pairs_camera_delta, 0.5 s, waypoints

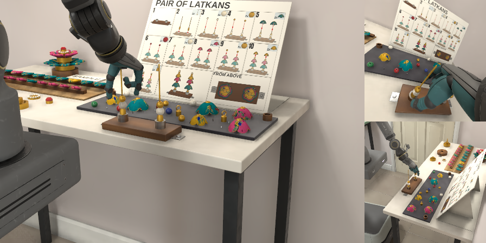R -131 -65 1033, -20 83 52, 81 -16 56, 37, tips 13 5 104, 12 73 106, 5 36 62. Camera 344, 0 -95 -31

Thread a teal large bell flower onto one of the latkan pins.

position x=+46 y=-36 z=-14 rotation rx=+0.4 ry=+1.8 rz=-0.1 grip=-1 thumb thumb_x=+0 thumb_y=+0 thumb_z=+0 index index_x=+0 index_y=+0 index_z=+0 middle middle_x=+0 middle_y=+0 middle_z=+0
